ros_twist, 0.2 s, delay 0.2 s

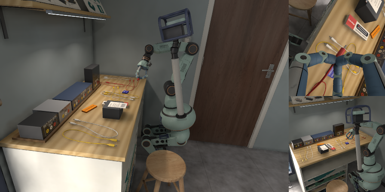R 266 141 167, 23 50 -83, 96 1 28, 1, tips 0 -9 133, 4 3 130, -8 7 134. Base. Camera 157 1449 569, 4 -92 -39, -99 -7 7

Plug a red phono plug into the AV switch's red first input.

twist: {linear: {x: -0.027, y: 0.186, z: 0.005}, angular: {x: 0.00, y: 0.00, z: 0.00}}
gripper: {position: 0.002}
thumb: {thumb_x: 0.000, thumb_y: 0.000, thumb_z: 0.000}
index: {index_x: 0.000, index_y: 0.000, index_z: 0.000}
middle: {middle_x: 0.000, middle_y: 0.000, middle_z: 0.000}
cmd_vel: {linear: {x: 0.000, y: 0.000}, angular: {z: 0.00}}
